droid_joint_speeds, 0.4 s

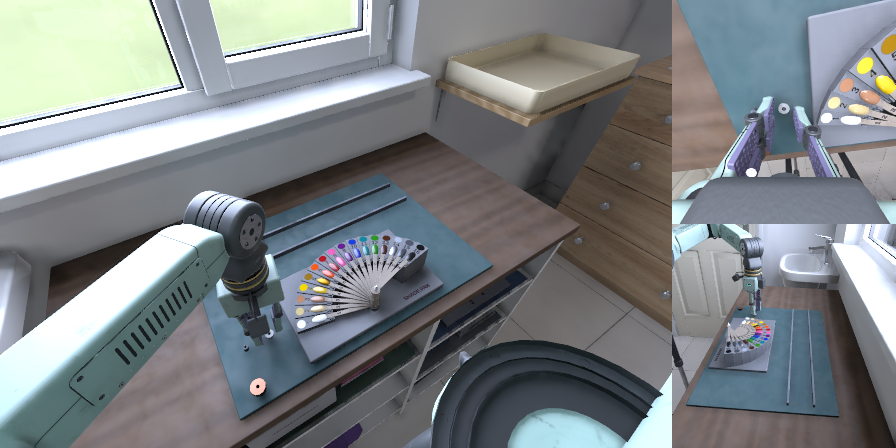R joints -77 99 89 134 83 85 137, 564 57 49, 0 0 -100, -24 -97 0, 24. Torso joints 609. Base. Camera 273 91 546, 60 -38 -70, -57 -82 -3

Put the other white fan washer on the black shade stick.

[0.01, -0.04, 0.10, 0.01, 0.09, -0.04, -0.01, 0.80, 0.000, 0.000, 0.000, 0.000]
